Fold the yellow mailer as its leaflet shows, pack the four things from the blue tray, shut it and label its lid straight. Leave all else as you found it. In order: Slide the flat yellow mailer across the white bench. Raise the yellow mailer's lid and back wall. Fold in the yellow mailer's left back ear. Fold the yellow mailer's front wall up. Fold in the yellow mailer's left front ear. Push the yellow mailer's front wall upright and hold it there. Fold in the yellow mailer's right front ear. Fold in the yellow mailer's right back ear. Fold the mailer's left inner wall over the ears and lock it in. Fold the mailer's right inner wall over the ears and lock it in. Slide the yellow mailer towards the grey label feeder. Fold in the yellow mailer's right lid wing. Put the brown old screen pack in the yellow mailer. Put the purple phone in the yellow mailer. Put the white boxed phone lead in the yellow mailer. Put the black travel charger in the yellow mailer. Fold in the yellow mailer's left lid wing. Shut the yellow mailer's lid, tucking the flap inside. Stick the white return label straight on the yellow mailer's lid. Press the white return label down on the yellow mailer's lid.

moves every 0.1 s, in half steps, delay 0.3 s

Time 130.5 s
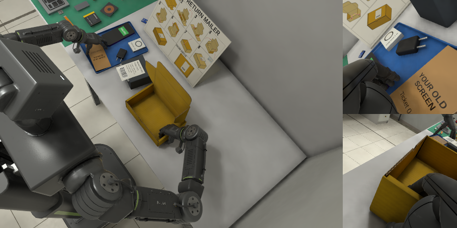C568 R523789332480596480429500571018t513524605i517554606m503554605r489555602l477556592e534725258 L438790443501600500410501457081t512509604i517412605m503412605r489412602l476412586e362720391

Lt501493503
Lt501491503
L496512496501500496500t501489504
L497508497t501490504i500502501m500502500r500501500l500501501
L497498497t500490504m500501500
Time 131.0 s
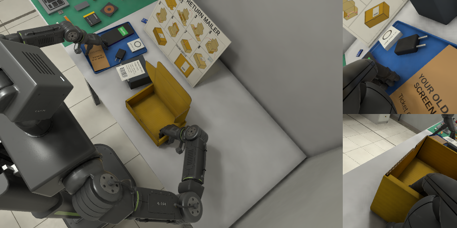C568 R523789332480596480429500571018t513524605i517554606m503554605r489555602l477556592e534725258 L438791444499600500410499457081t512516601i517412605m503412605r489412602l476413586e363721392

L497488497t500486504i500504501m500502500r500501500
L497486500t500482505i500506501m500503500
Lt500484504i500505501
L500496500t500503499i500497499m500499500
L499506499t500507498
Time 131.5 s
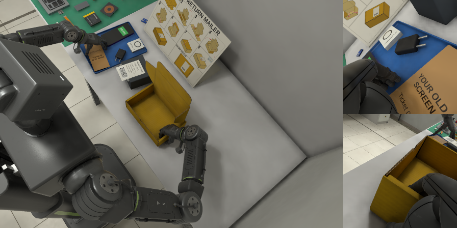C568 R523789332480596480429500571018t513524605i517554606m503554605r489555602l477556592e534725258 L437790443499600500410499457080t512508604i517416606m503414605r489413602l476414587e362720392

L499514499t500508498i500496499
L499516499t500503499i500498500
L500512497
Li500501500
hold
